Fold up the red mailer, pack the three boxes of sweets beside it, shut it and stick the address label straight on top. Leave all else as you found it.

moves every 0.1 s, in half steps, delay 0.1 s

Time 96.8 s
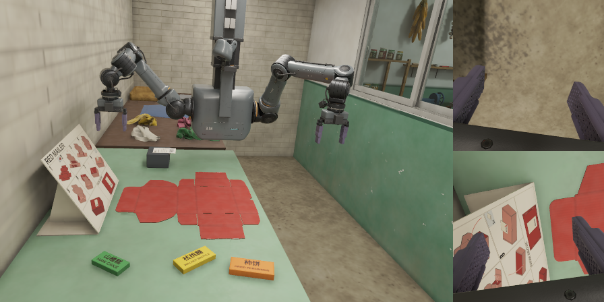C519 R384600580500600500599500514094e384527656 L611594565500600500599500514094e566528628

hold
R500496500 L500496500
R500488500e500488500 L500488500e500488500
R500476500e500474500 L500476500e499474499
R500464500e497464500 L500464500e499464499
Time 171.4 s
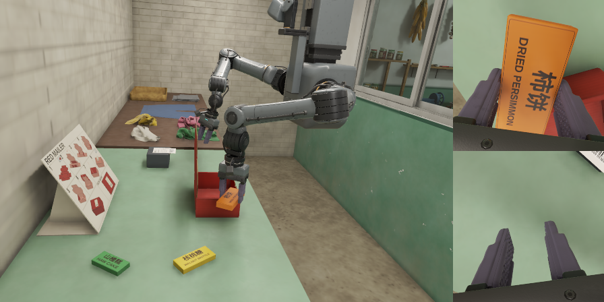C519 R476627643474597497424482562037e502527711 L510634506500600500405500532057e571539474

L470496613501468499500e421488550
L470498613501470499500e419482559
L470498610500472500500e424490563
L475500603500474500500e433500563
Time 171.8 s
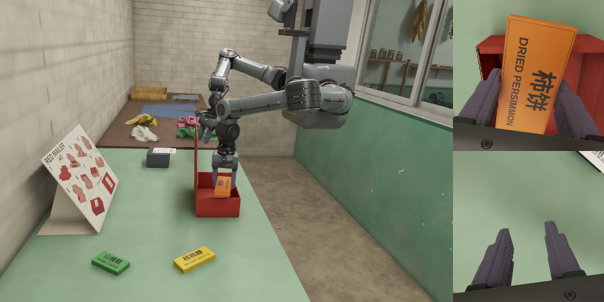C519 R476626643474597497424482563037e503527711 L504634531500600500400500505057e554537485

L479498584500478500500
L484498560500484500500e464498541
L491498532e482492522
L495498510e494496508
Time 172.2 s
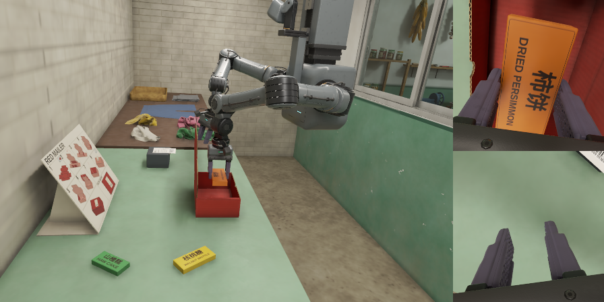C519 R477627643474597497424482562037e503528711 L499634550500600499401500489057e541537497

Le500500500
hold
L501502499
L501520499
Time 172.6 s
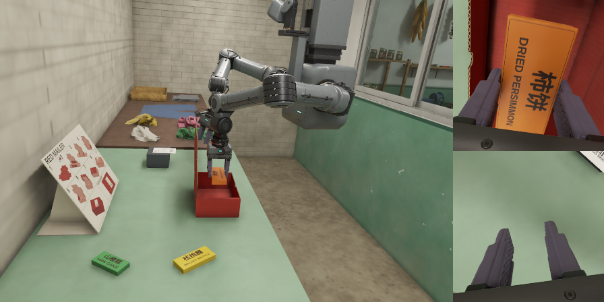C519 R477627643474597497424482562037e503528711 L498634551500600500401500488057e541536498

L500542500
L499564501
L500578500e488542511
L500574500e490538509
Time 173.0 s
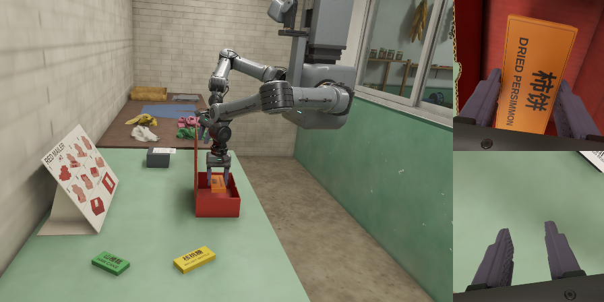C519 R477627643474597497424482562037e503528711 L499645551501600500401501488057e539541499

L500560500e491534508
L500546500e495528507
L501536499e498518504
L499524499
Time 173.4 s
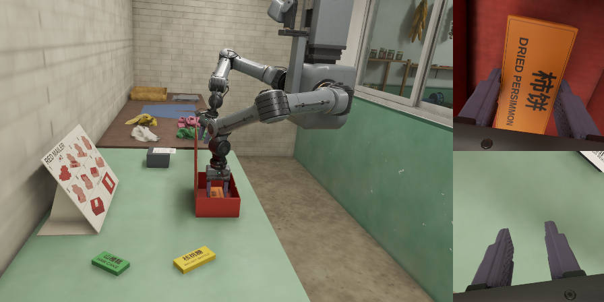C519 R477627643474597497424482562037e503527711 L499657551500600500401500488057e537549502

L500514500500500500520
L500506500
hold
hold
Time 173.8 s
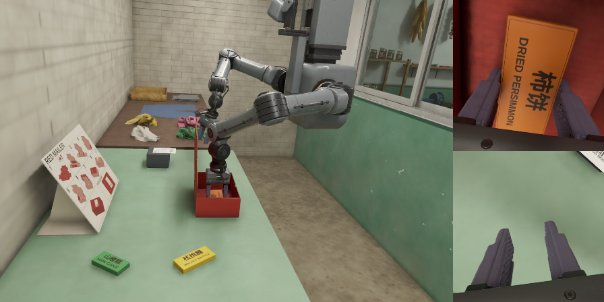C519 R477627643474597497424482562037e503527711 L499660551500600500401500488057e537551502

R500500500
hold
hold
hold
L500474500
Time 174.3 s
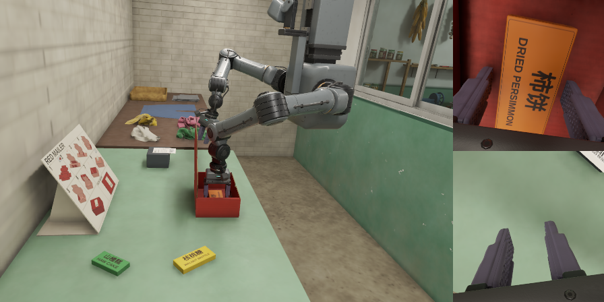C519 R477627643474597497424482562037e503527711 L498660551500600500401500488077e537551502

L500444500
L499416499
L502402496
L504412478
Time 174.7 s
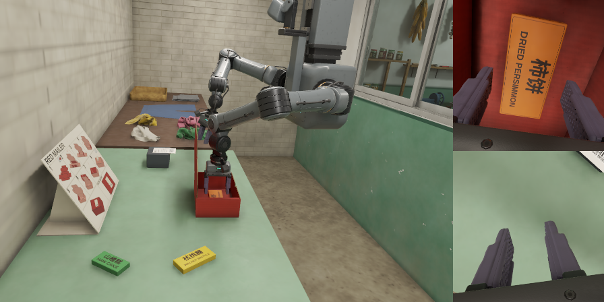C519 R477627643474597497424482562037e503527711 L499649551500600500401500488077e538545500

L507434454500500500495e536456465
L511464420e549468453
L514486393501500499492
L516498380
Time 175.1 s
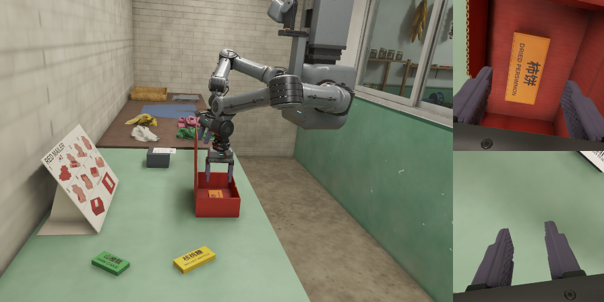C519 R477627643474597497424482562037e503528711 L500634540500600500401499488077e547536492

L516500378
L515500379499500501496
L512500379499500501494e557500465
L509504379499504499500e548498473
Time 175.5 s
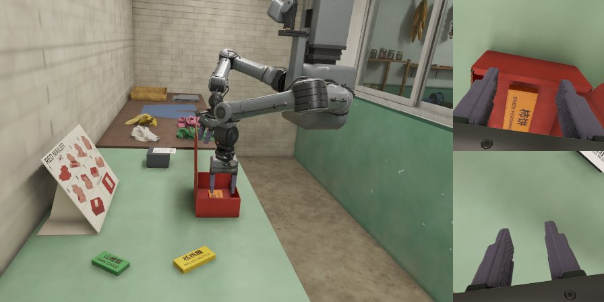C519 R477627643474597496424482562037e503528711 L504634514500600500401500488066e562536480

L505510380500512500506e538504479
L501514381499536501500e528504486
L495520381499558501512
L488522382499568501500e499518499
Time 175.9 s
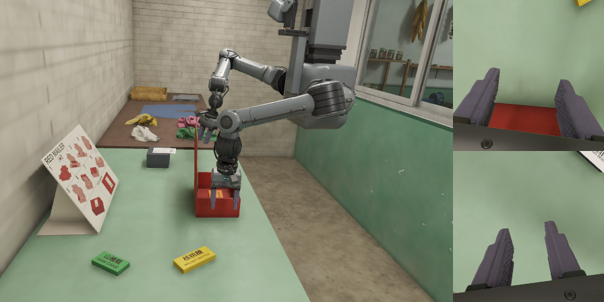C519 R477627643474597497424482563037e503527711 L505636487500600500400500502063e571537475

L486526383497572500515e490530501
L485528384499570501500e474532510
Re500502500 L486526392500566500503e465532515
L485520411499554501500e464528519
